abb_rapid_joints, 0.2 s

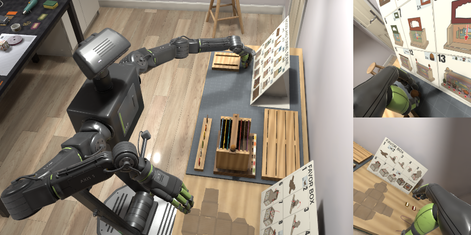R joints 15 114 13 122 104 -70 37, 374 -342 383, 0 0 -100, 100 0 0, 96, tips 15 -12 123, 21 106 124, 4 106 125, -13 107 122, -28 104 102. L joints 43 63 -38 43 45 -53 47, 459 739 33, -1 0 -100, -43 -90 0, 12, tips 15 -32 124, 24 -59 125, 6 -59 125, -10 -40 62, -21 -40 56. Torso joints 464. Base. Camera 602 -839 1332, -23 63 -74, 96 27 -7
T_ROB_R: MoveAbsJ [15.4,114.0,12.9,121.9,104.3,-69.9,36.6], vmax, fine, tool0;
T_ROB_R: g_MoveTo 96.0;
T_ROB_R: Set_thumb [14.9,-12.1,123.1];
T_ROB_R: Set_index [21.1,105.6,124.2];
T_ROB_R: Set_middle [3.9,106.3,125.3];
T_ROB_R: Set_ring [-12.5,106.7,121.6];
T_ROB_R: Set_little [-28.2,104.4,102.2];
T_ROB_L: MoveAbsJ [43.0,63.4,-38.2,42.8,44.6,-53.3,46.7], vmax, fine, tool0;
T_ROB_L: g_MoveTo 12.2;
T_ROB_L: Set_thumb [15.4,-32.0,123.9];
T_ROB_L: Set_index [24.0,-58.9,125.2];
T_ROB_L: Set_middle [6.4,-59.4,124.8];
T_ROB_L: Set_ring [-9.9,-40.0,61.7];
T_ROB_L: Set_little [-20.8,-39.5,55.7];
Set_torso [463.5];
Set_base [0.0,0.0,0.0];

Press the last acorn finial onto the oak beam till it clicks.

T_ROB_R: Set_thumb [14.9,-12.0,123.1];
T_ROB_L: g_MoveTo 0.0;
T_ROB_L: Set_thumb [16.2,-41.9,121.0];
T_ROB_L: Set_index [22.8,-53.1,123.3];
T_ROB_L: Set_middle [6.2,-54.5,122.9];
T_ROB_L: Set_ring [-9.9,-40.0,58.7];
T_ROB_L: Set_little [-20.9,-39.6,54.2];
Set_base [0.0,-0.1,0.0];
